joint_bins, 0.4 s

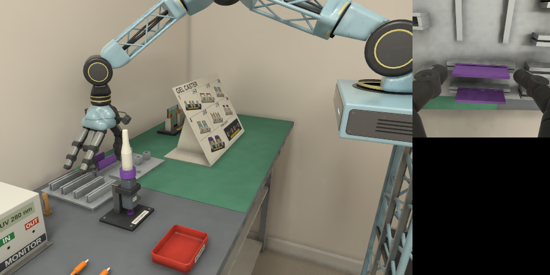R joints 8 66 35 76 -43 51 -46, 847 172 59, 0 -1 -100, 10 100 -1, 89, tips 0 -58 176, 30 125 157, 0 55 178, -30 125 157. Torso joints 648. Base. Camera 245 932 468, 30 -89 -34, -94 -33 3

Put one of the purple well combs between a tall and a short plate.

128 128 128 128 128 128 128 134 128 132 128 128 128 128 128 125 128 128 128 128 128 128 128 128
